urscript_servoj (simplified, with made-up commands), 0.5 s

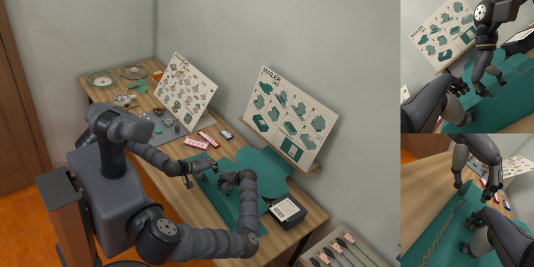R joints 60 19 -70 72 85 -60 -42, 560 11 18, 0 0 -100, 10 100 0, 35, tips 15 22 124, 21 72 126, 4 72 126, -12 72 122, -28 74 109. L joints 41 38 -73 124 -14 -75 76, 515 80 81, 49 -5 -87, -86 9 -50, 45, tips 15 -18 124, 21 -78 125, 4 -78 125, -13 -78 121, -27 -80 110. Torso joints 675. Base. Camera -190 -647 1211, 49 57 -66, 81 -58 9
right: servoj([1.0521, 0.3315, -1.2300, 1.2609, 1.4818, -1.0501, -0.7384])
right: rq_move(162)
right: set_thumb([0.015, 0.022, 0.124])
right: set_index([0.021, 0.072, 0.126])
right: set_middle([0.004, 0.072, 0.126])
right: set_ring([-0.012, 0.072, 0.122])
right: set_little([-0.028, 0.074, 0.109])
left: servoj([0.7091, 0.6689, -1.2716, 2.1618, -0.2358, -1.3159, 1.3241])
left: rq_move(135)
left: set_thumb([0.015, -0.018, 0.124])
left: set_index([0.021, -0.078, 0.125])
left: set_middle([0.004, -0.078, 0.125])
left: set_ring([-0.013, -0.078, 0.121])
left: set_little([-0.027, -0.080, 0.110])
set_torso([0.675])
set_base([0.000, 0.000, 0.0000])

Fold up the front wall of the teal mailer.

right: servoj([1.0324, 0.3093, -1.2475, 1.2098, 1.4699, -1.0366, -0.7641])
right: rq_move(150)
right: set_thumb([0.016, 0.025, 0.124])
right: set_index([0.022, 0.084, 0.127])
right: set_middle([0.004, 0.074, 0.127])
left: servoj([0.7678, 0.6172, -1.2451, 1.9878, -0.0912, -1.2205, 1.2789])
left: rq_move(171)
left: set_thumb([0.016, -0.023, 0.124])
left: set_middle([0.004, -0.077, 0.124])
set_base([0.000, 0.000, -0.0002])
